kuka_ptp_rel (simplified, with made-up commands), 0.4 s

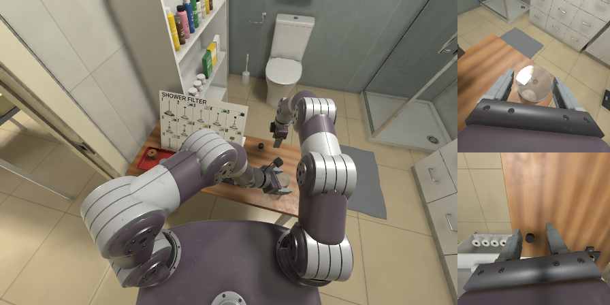R joints 5 54 21 59 0 46 -90, 570 -235 90, 0 -1 -100, -100 8 0, 50. L joints -47 16 65 79 140 36 14, 332 -221 134, 20 -76 -61, -97 -25 -1, 78. Torso joints 733. Base. Head 0 56. Camera 14 -2 816, 56 0 -83, 0 -100 0

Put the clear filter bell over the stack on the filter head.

R: PTP_REL {A1 0.03, A2 0.31, A3 -0.20, A4 -0.25, A5 0.05, A6 0.29, A7 -41.04}
L: PTP_REL {A1 -0.06, A2 -0.18, A3 0.03, A4 0.13, A5 0.05, A6 -0.03, A7 0.00}
